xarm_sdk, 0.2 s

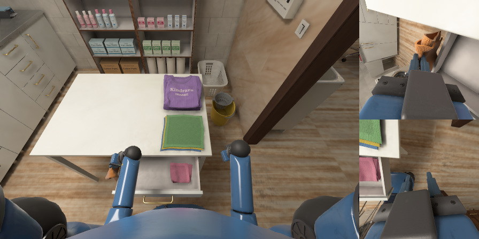R 399 -257 890, 23 -9 -97, 26 -96 15, 39. L 370 364 842, 0 68 -74, 0 -74 -68, 8. Base. Head 0 55. Camera 103 0 1662, 57 0 -82, 0 -100 0
right.set_servo_cartesian([399.3, -257.5, 890.2, 171.4, -11.3, 16.7])
right.set_gripper_position(357)
left.set_servo_cartesian([370.5, 364.3, 841.7, -137.4, -0.3, 0.0])
left.set_gripper_position(76)
base.move(0.0, 0.0, 0.0)
head.move(-0.1, 55.0)

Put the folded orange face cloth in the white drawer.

right.set_servo_cartesian([399.2, -257.5, 890.2, 171.4, -11.3, 16.7])
left.set_servo_cartesian([370.4, 346.8, 833.0, -136.4, -0.3, 0.0])
left.set_gripper_position(48)
